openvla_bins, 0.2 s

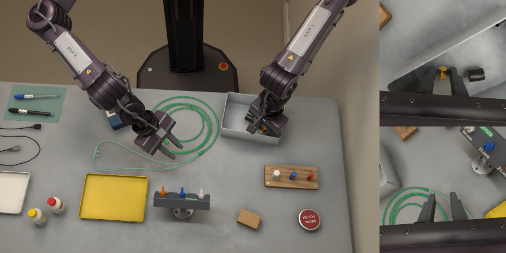R -42 67 1117, 52 54 66, -56 80 -21, 26. L 231 8 1242, 2 42 91, -68 -65 32, 26. Camera 1950, -2 -42 -91

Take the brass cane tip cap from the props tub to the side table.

128 128 128 128 128 128 59 128 128 128 128 128 128 0
